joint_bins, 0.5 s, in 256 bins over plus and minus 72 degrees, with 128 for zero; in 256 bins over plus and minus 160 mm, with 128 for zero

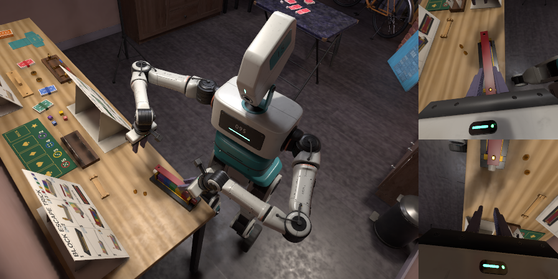R joints 94 74 -89 125 -95 106 -36, 352 -379 134, -2 -27 -96, 100 -6 0, 32. L joints 80 25 -89 115 -99 52 -1, 355 -106 103, -1 -62 -78, -100 1 0, 27. Torso joints 372. Base. Camera 872 314 1192, -55 -34 -76, -61 79 8

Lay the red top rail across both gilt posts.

128 128 128 128 128 128 128 64 126 128 127 127 126 127 128 0 128 128 128 128
